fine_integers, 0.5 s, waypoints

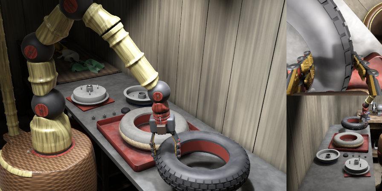R 260 -419 119, 7 -13 -99, -49 86 -15, 75. Base. Camera -600 -960 849, 72 55 -42, 62 -78 3
26049,-41861,11919,-7858,29986,-2297,7527,0,0,0

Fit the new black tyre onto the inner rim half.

26385,-41102,18223,-8513,29405,-3398,6542,0,0,0
